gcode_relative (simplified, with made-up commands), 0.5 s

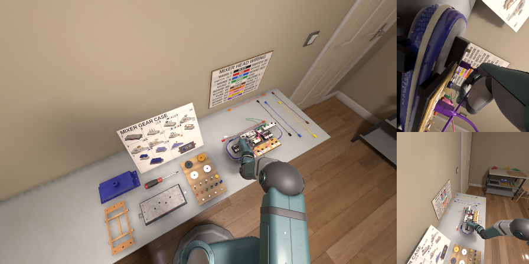R 318 645 124, 80 52 -29, -52 85 7, 0, tips 17 42 107, 19 51 108, 7 45 62. Base. Head 82 58. Camera -52 238 931, 7 52 -85, 99 -14 0

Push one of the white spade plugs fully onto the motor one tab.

G91 G1 X-0.1 Y0.5 Z-5.5
